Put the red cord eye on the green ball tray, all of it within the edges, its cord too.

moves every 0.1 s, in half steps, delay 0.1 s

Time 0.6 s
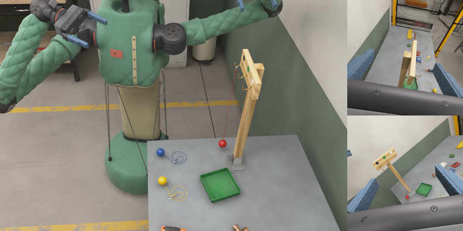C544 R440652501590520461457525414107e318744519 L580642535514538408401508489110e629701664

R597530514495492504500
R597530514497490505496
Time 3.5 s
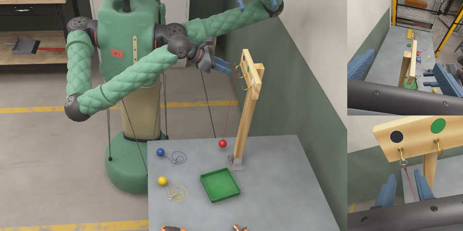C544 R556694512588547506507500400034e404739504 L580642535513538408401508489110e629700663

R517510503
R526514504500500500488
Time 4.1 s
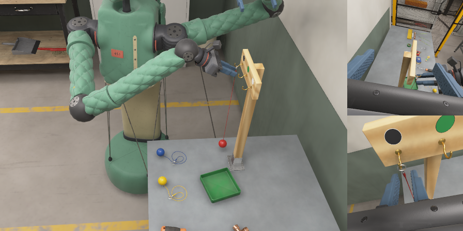C544 R563698512588547506507500400022e409740505 L580643535513538408401508489110e629700663

R505502503
hold
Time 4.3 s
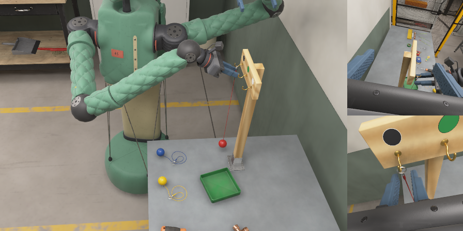C544 R565699512588547506507500400022e410740505 L580642535513538408401508489110e629700663

hold
R496496502500500500478
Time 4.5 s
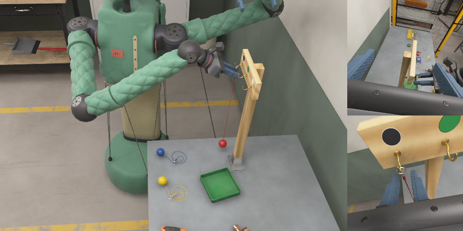C544 R565699512588547506507500400022e410740505 L579642535513538408401508489110e629700663

hold
R498496503
hold
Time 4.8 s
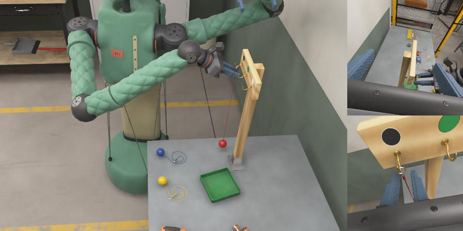C544 R565699512588547506507500400015e410740505 L580642535513538408401508489110e629700663

hold
hold
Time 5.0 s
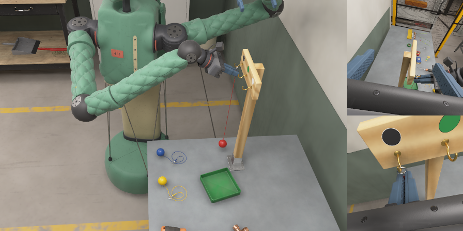C544 R565699512588547506507500400003e410740505 L580642535513538408401508489110e629700663

hold
hold
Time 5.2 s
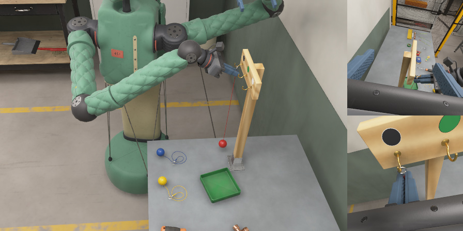C544 R565699512588547506507500400003e410740505 L580642535513538408401508489110e629700663

hold
hold
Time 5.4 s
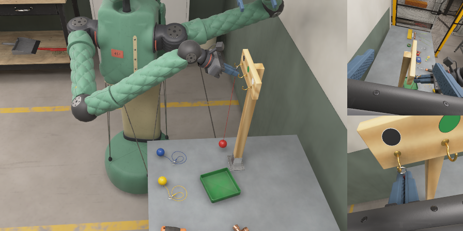C544 R565699512588547506507500400003e410740505 L580642535513538408401508489110e629700663

R495494504
R494494506
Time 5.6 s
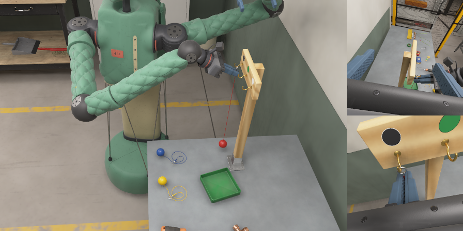C544 R565699512588547506507500400003e410740505 L580642535513538408401508489110e629700663

hold
hold
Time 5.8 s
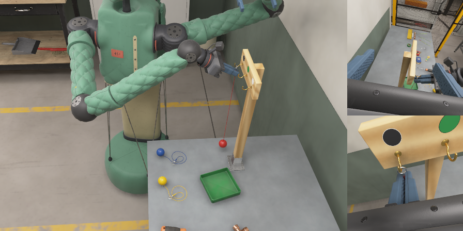C544 R565699513588547506507500400003e410740505 L580642535513538408401508489110e629700663

R498496503
R496494502500500504500
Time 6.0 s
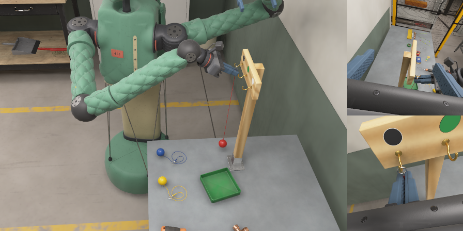C544 R565699513588547506507500400003e410740505 L579642535513538408401508489110e629700663

R493494503499500513500
R491494504498500522500
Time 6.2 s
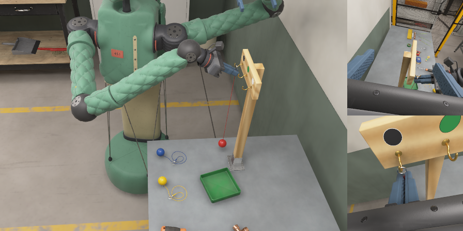C544 R565699513587548506507500400003e410739505 L580643535513538408401508489110e629700663

R488494504498500527500
R486492503498500531500
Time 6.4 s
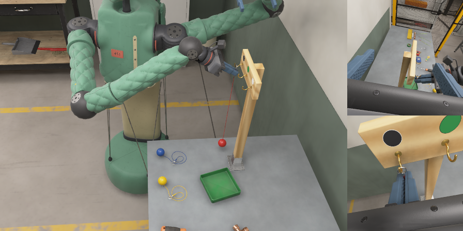C544 R564699513583555506507501400003e411734505 L580642535513538408401508489110e629700663

R486492501497500533500e512402507
R486494501498500534500e514394511
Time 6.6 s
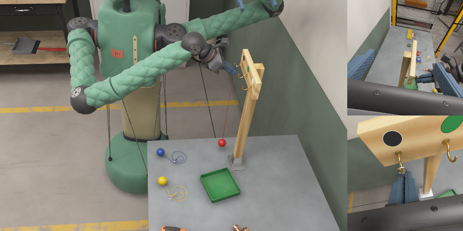C544 R563698513577563506507501400003e412727505 L580642535513538408401508489110e629700663

R483492501498500534500
R484492504498500534500
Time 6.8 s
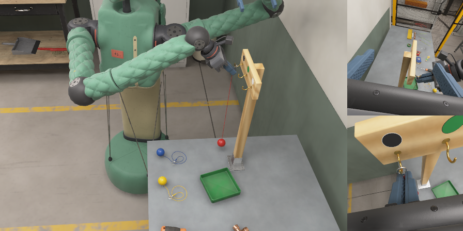C544 R562698512569573505507501400003e412715506 L580642535513538408401508489110e629700663

R486494501497500533500
R486492501497500533500 L498496503
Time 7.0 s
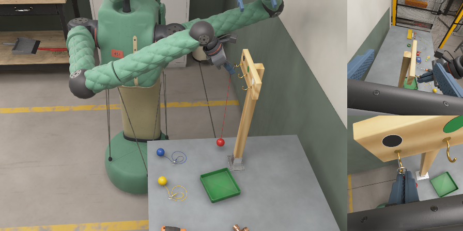C544 R561698512559581505507501400003e414708508 L579642535514538408401508489110e629700663

R486490503497500533500e542432527
R486488503497500533500e541416534
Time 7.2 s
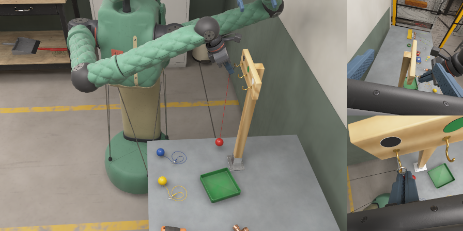C544 R559697512549587504507501400003e417702510 L580642535513538408401508489110e629700663

R487486502497500533500e539412540
R489484503498500531500e542418543
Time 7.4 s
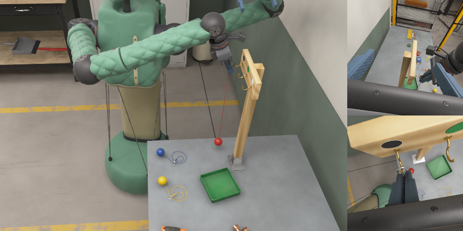C544 R558697512538592503507501400003e419693513 L580642535513538408401508489110e629700663

R491484504497500524500e540438538
R492484502498500515500e529458529
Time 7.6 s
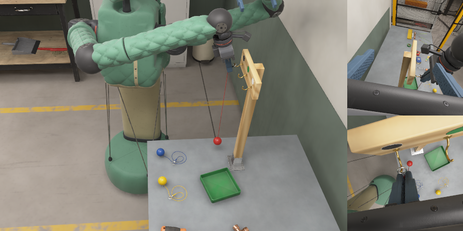C544 R557695512527596503507501400003e422683517 L580642535514538408401508489110e629700663

R493484500499500509500e523468523
R493480500e518472520
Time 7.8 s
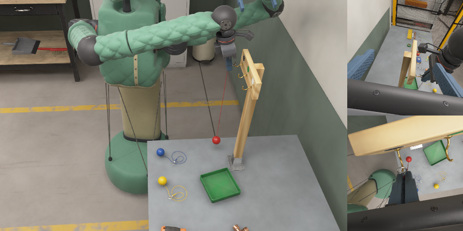C544 R557694512521598502507500400003e424678520 L580642535513538408401508489110e629700663

R492476502e513474517
R491480504e509482512
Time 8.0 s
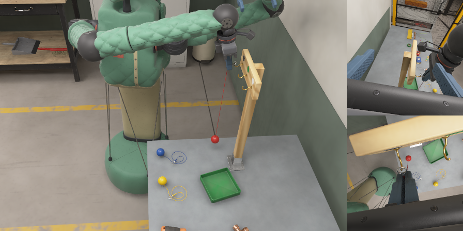C544 R556692512519598502507501400003e424674522 L580642535513538408401508489110e629700663

hold
hold
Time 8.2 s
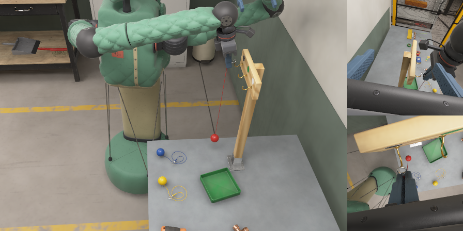C544 R556690512519598502507501400003e423671523 L580642535513538408401508489110e629700663

hold
hold
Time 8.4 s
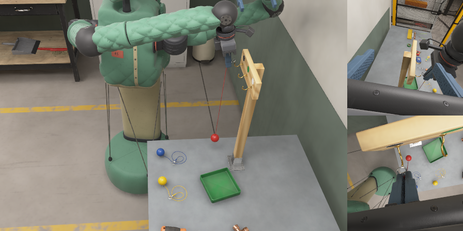C544 R556690512519598502507501400003e423671523 L580642535513538408401508489110e629700663

hold
hold
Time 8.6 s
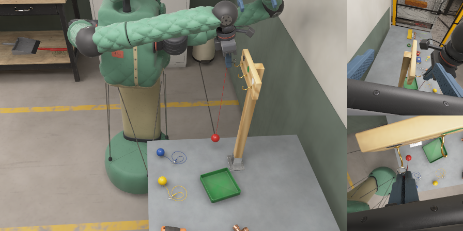C544 R556690512519598502507501400003e423671523 L580643535513538408401508489110e629700663

hold
hold
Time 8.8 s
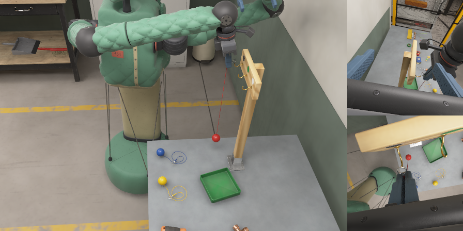C544 R556690512519598502507501400003e423671523 L580642535513538408401508489110e629700663

hold
hold
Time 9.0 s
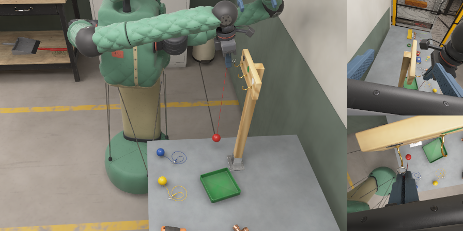C544 R556690512519598502507501400003e423671523 L580642535513538408401508489110e629700663

hold
hold
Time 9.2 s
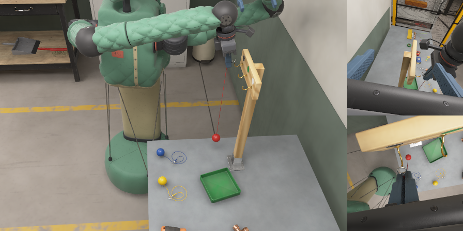C544 R556690512519598502507501400003e423671523 L580642535513538408401508489110e629700663

hold
hold
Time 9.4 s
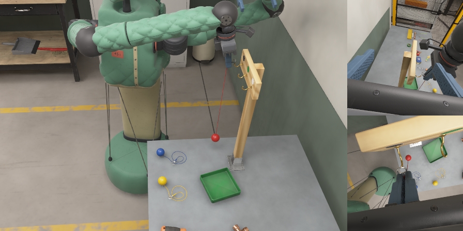C544 R556690512519598502507501400003e423671523 L580642535513538408401508489110e629700663

hold
hold
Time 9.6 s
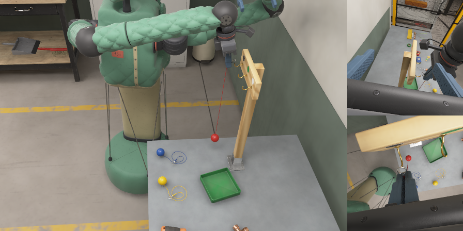C544 R556690512519598502507501400003e423671523 L580642535513538408401508489110e629700663

hold
hold
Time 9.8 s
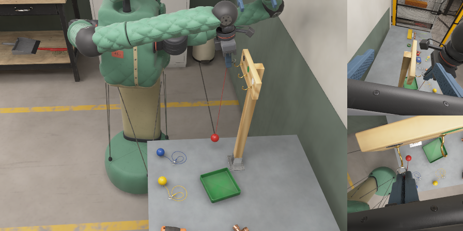C544 R556690512519598502507501400003e423671523 L580642535513538408401508489110e629700663

hold
hold
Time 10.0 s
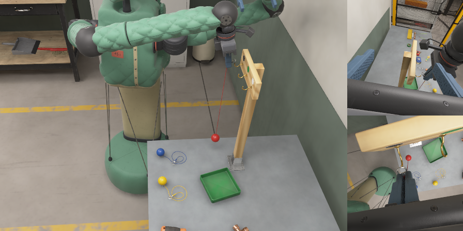C544 R556690512519598502507501400003e423671523 L580642535513538408401508489110e629700663

hold
hold
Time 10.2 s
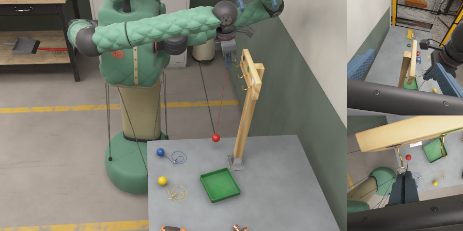C544 R556690512519598502507501400003e423671523 L580642535513538408401508489110e629700663

hold
hold
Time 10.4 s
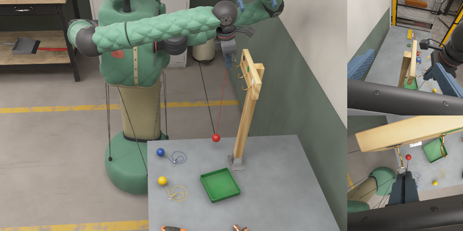C544 R556690512519598502507501400003e423671523 L580642535513538408401508489110e629700663

hold
hold
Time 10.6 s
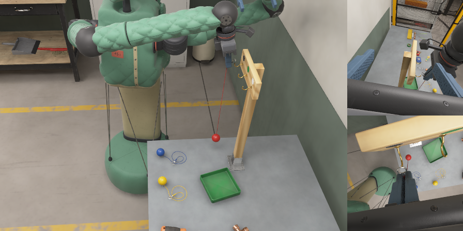C544 R556690512519598502507501400003e423671523 L580642535513538408401508489110e629700663

hold
hold
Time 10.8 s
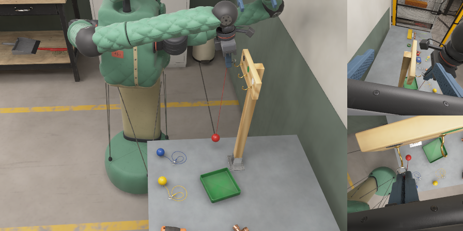C544 R556690512519598502507501400003e423671523 L580642535513538408401508489110e629700663

hold
hold
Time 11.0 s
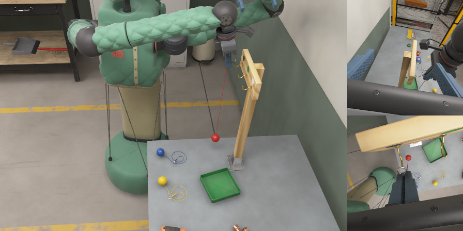C544 R556690512519598502507501400003e423671523 L580642535513538408401508489110e629700663

R497496489501500491500
R498496473499500483500
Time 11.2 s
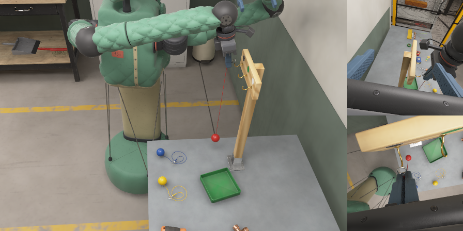C544 R556690512519598502507501400003e423671523 L580642535513538408401508489110e629700663

R495496453501502479500
R497496442502502478500
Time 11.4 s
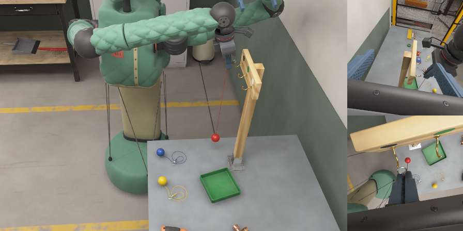C544 R556690509525597502507500400003e420673521 L580642535513538408401508489110e629700663

R499496436502502478500
R499496436500504477500
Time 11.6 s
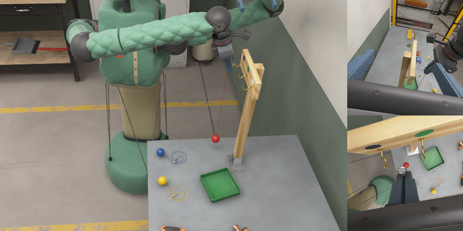C544 R556690503532595502506500400003e418676518 L579642535513538408401508489110e629700663

R500496437500504477500
R500494437500506477500
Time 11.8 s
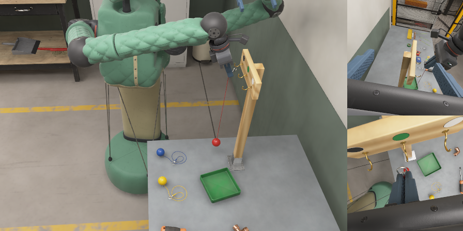C544 R556690495540592502505500400003e415680516 L580643535513538408401508489110e629700663

R500496437500506477500
R499496436500506477500
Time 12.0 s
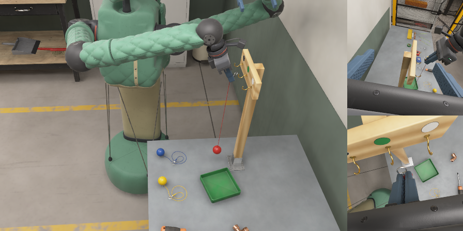C544 R556690488547588502503500400003e413683514 L580642535513538408401508489110e629700663

R499502436500506477500
R500510434499508478500
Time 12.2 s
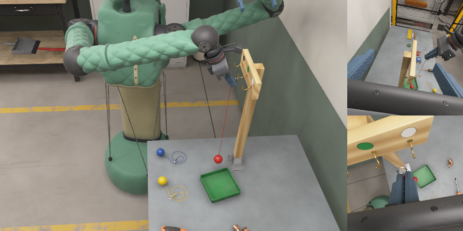C544 R556690481555584501501500400003e411687512 L580642535513538408401508489110e629700663

R500520434499508478500
R499526439497508477500
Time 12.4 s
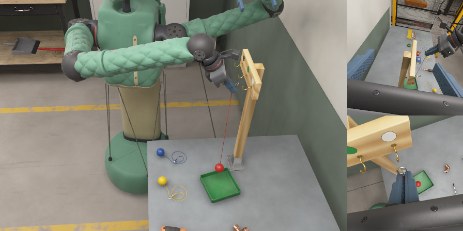C544 R557691474561579499498500400003e409691511 L579642535513538408401508489110e629700663

R501536444498510476500
R499542455498510476500
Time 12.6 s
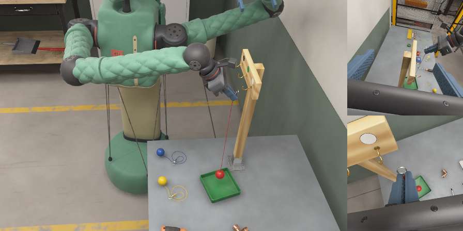C544 R557694467567574497496500400003e407696509 L580642535513538408401508489110e629700663

R498544468497510477500
R500544484496508479500
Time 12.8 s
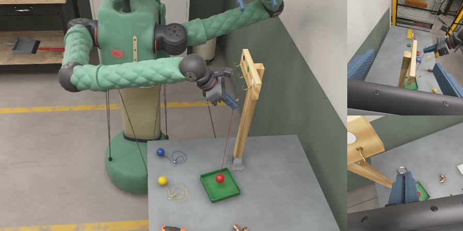C544 R557699462573568494492500400003e404703507 L580642535513538408401508489110e629700663

R500546496498508487500
R499546502500510493500
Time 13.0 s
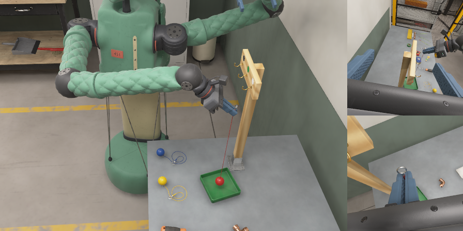C544 R557704459578562491489500401003e400708505 L579642535513538408401508489110e629700663

R500548504500510500500
R500552504501510503500
